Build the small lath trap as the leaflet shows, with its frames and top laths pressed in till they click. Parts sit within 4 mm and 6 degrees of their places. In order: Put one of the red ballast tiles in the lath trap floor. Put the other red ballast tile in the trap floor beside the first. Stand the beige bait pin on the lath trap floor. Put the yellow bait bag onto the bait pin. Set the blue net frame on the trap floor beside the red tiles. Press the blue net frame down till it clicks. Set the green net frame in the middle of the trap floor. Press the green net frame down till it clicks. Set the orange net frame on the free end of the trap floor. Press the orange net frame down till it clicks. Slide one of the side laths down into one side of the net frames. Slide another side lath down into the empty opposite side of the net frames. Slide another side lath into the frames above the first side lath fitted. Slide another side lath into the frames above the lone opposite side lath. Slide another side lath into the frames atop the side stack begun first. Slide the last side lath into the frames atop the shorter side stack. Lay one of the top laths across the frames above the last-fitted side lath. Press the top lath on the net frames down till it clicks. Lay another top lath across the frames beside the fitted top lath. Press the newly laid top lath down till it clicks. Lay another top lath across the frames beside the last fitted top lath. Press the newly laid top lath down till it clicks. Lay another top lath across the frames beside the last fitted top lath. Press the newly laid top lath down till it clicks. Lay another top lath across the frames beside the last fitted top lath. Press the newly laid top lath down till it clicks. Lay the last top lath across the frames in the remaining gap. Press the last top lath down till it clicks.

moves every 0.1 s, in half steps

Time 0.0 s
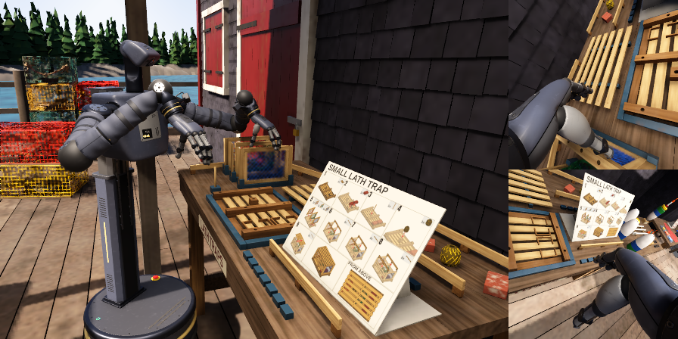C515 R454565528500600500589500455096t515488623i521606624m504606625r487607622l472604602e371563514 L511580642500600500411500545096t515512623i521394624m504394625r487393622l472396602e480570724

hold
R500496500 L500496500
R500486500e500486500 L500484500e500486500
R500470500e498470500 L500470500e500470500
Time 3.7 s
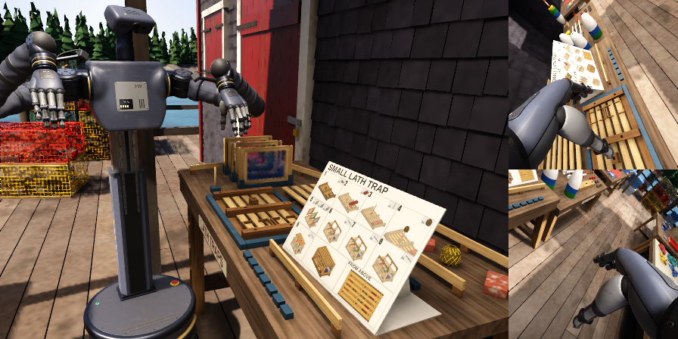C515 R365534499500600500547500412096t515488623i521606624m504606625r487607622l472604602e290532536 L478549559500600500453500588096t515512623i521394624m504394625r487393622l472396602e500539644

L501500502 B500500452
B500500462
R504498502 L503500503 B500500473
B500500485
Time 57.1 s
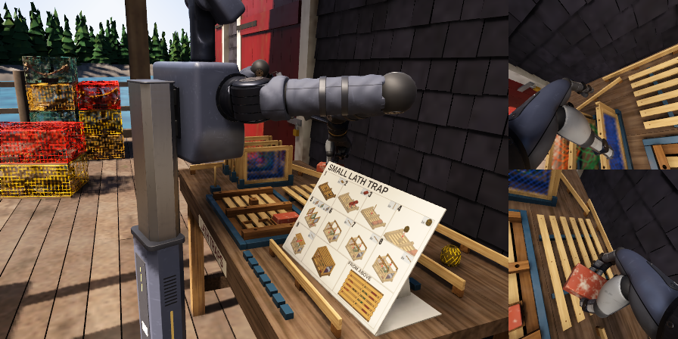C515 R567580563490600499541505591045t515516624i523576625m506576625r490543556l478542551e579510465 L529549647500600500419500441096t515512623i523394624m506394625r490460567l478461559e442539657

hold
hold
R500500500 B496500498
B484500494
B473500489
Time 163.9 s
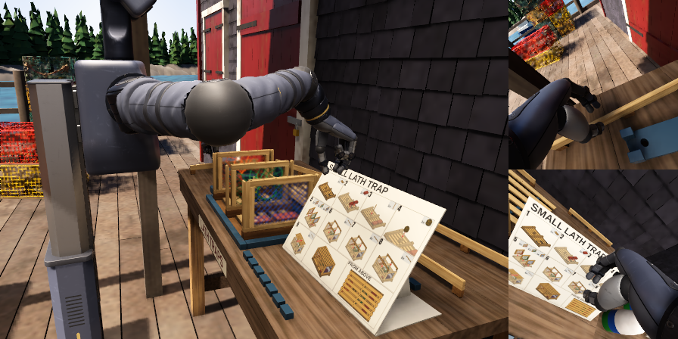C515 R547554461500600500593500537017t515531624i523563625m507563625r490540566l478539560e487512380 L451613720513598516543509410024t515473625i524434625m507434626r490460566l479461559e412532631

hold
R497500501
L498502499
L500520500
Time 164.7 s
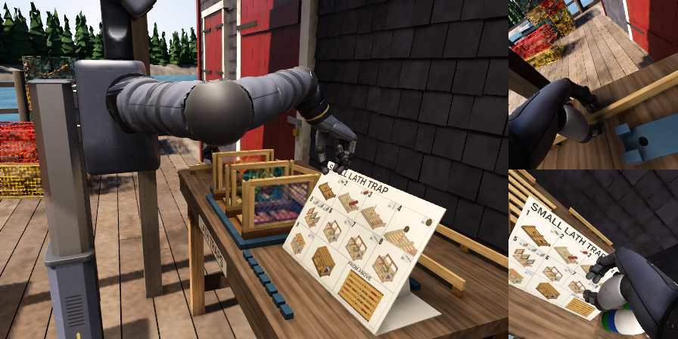C515 R547554462500600500593500537017t515531624i523563625m507563625r490540566l478539560e488512380 L451622720513598517543510410024t515473625i524434625m507434626r490460566l479461559e418540628

hold
hold
Lt500494500i500504500m500505500
L500500500i500505500m500506500
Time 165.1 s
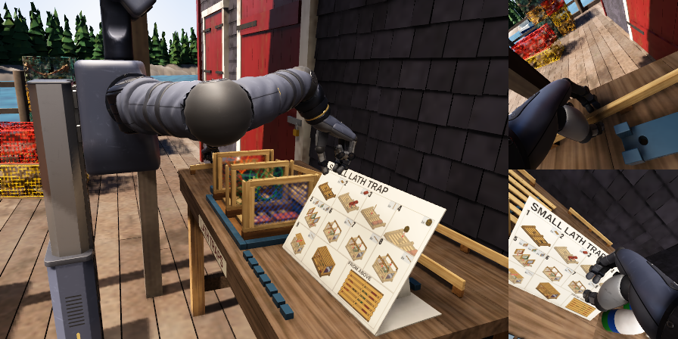C515 R546554462500600500593500537017t515531624i523563625m507563625r490540566l478539560e488512380 L451622720513598517543510411022t515472625i524434625m507435626r490460566l479461559e418541628

Lt500494500i500505500m500506500
Lt500495500i500506500m500506500
Lt500495500i500505500m500506500
Lt500495500i500506500m500506500
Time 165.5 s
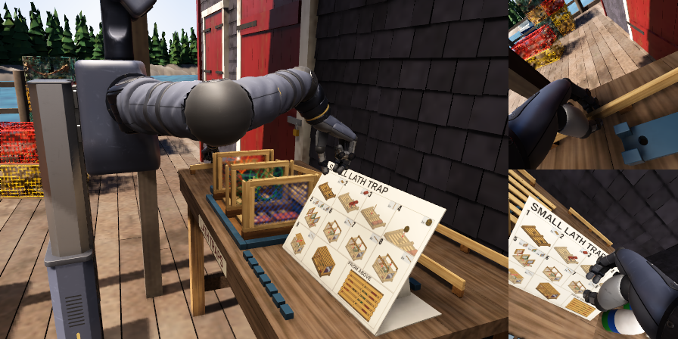C515 R546554462500600500593500537017t515531624i523563625m507563625r490540566l478539560e488512380 L451622720513598517544510411008t515465625i524442626m507443626r490460566l479461559e418541628

Lt500499500i500506500m499502499
Lt500497499i500503500m499503499
Lt501489496i499503498m499506497r500500499l500500499
Lt502481493i498506497m500509496r500500497l501500497
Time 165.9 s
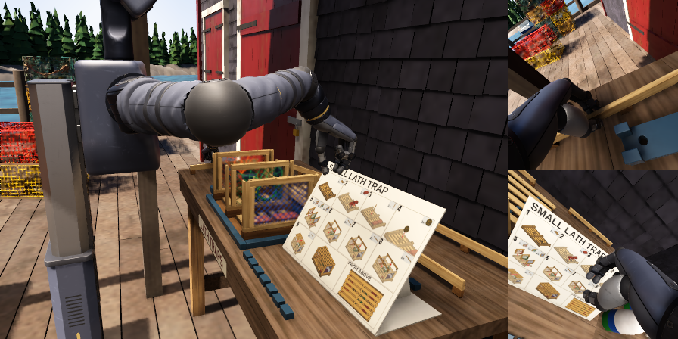C515 R546554462500600500593500537017t515531624i523563625m507563625r490540566l478539560e488512380 L451622720513598517543510411006t515465625i524444626m506445626r490460566l478461559e418541628

Lt503476491i498509496m499511495
Lt502478492i498510496r500500497l501499497
Lm499511494r500500497l501500498
Ll500500498
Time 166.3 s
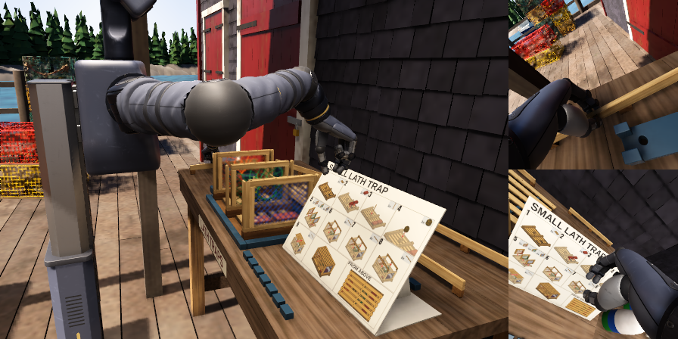C515 R546554462500600500593500537017t515531624i523563625m507563625r490540566l478539560e488512380 L451622720513598517543510410004t515463625i524444626m506445626r490460562l479460556e418541628

Lr500500497l500500498
R498498504t500495500i500505500m500504500 L500494500
R495498524t500494500i500506500m500506500e514484512 L500474500m499511495r500499497l500499498
R488498545e529478525 L500450500
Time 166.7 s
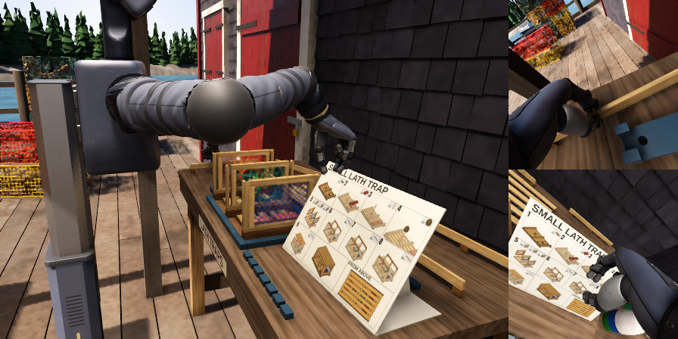C515 R546554464500600500593500537025t515527624i523567625m507567625r490540566l478539560e489511381 L451620720513598517543510410004t515463625i524444625m507445626r490460559l479460553e417538629

R485496552e534484529 L499434502
R486498550502500501500 L498426499r499499498l500499498
R487498547 L503420488498504499500
R487498542 L510418476499508497500
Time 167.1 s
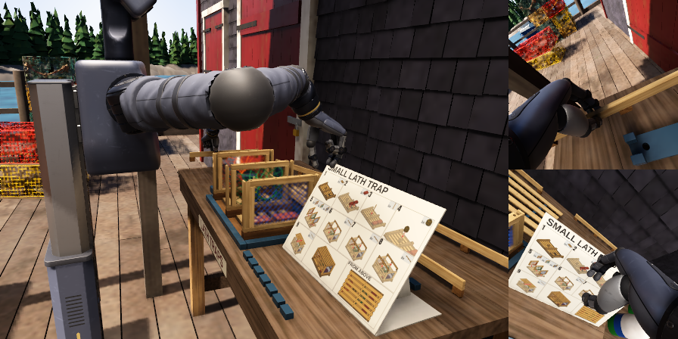C515 R543554475500600501593500537029t515525624i523569625m507569625r490540566l478539560e496508388 L452604719513598517543510410004t515463625i524444625m507445626r490458556l478459551e407526633

R489496539 L521424454501516498500r500498499
R490496535502502501500 L528432436501522498500e429460504
R491498533 L533440423499524497500
R492500531 L536446417498526499500
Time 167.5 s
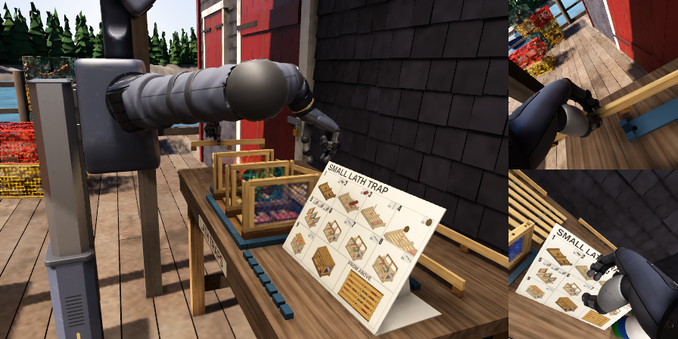C515 R541553483499600501593500536029t515525624i523569625m507569625r490540566l478539560e502505394 L457589706517597515529510405004t515463625i524444625m507445626r490457555l478459551e392517634

R493500527 L539452414498530499500
R494498526 L541456415499530497500
R494498526 L542458413499530497500
R492498525 L540460413498530499500
